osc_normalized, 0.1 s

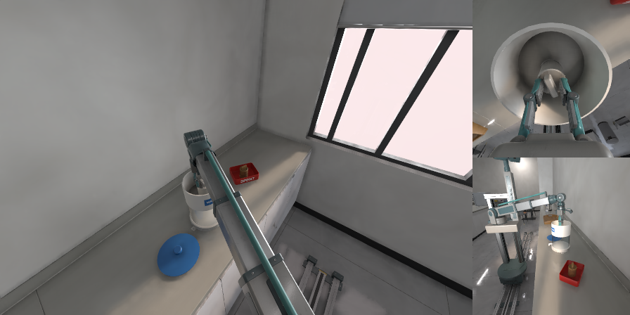R 385 684 252, 1 1 -100, 81 -58 1, 30. Base. Camera 24 222 833, 63 47 -61, 60 -80 0

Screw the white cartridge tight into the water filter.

[0.000, 0.000, 0.000, 0.000, 0.000, 0.000, 1.00, 0.000, 0.000, 0.000]
